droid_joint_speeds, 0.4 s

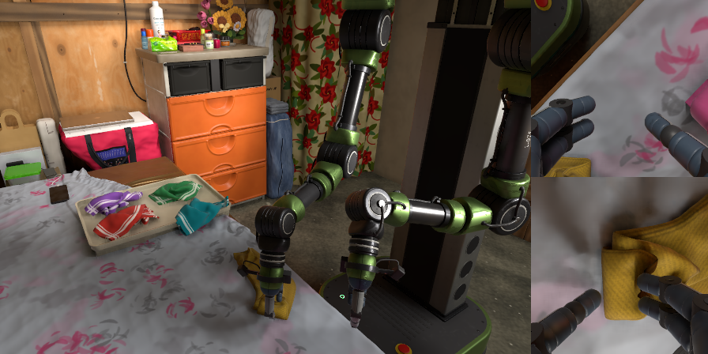R joints -24 14 75 12 -63 153, 526 -15 507, -14 -15 -98, -66 -72 21, 32, tips 0 -25 145, 12 24 147, -12 24 147. L joints -18 -10 115 -34 -84 -122, 430 170 592, 0 0 -100, 74 67 0, 45, tips 0 32 146, 12 -30 146, -12 -30 147. Torso joints 398. Base. Camera 919 585 1192, -48 -77 -41, -85 53 0

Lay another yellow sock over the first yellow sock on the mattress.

[0.00, 0.02, -0.12, 0.01, 0.11, -0.03, 0.74, 0.000, 0.000, 0.000, 0.000, 0.000, 0.000, 0.000, 0.000, 0.000, 0.00, 0.00, 0.00, 0.00, 0.00, 0.00, 0.64, 0.000, 0.000, 0.000, 0.000, 0.000, 0.000, 0.000, 0.000, 0.000, 0.000, 0.000, 0.000, 0.000]
